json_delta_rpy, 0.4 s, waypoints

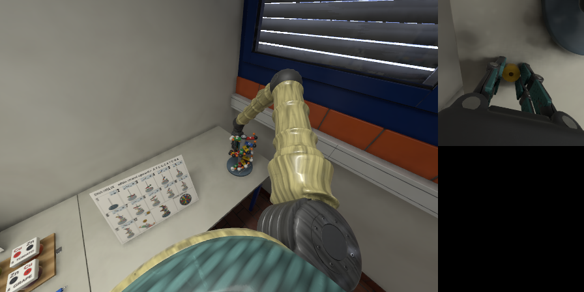R 664 -740 23, 1 0 -100, 16 99 0, 31. Base. Head -42 43. Camera 112 -56 839, 54 -49 -68, -67 -74 0

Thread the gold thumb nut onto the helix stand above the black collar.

{"arm": {"position": {"x": 0.7, "y": 1.0, "z": 34.4}, "rotation": {"roll": 0.1, "pitch": 0.0, "yaw": 1.7}, "grip": 0.00}, "base": {"forward": 0.0, "left": 0.1, "turn_left": 0.0}}
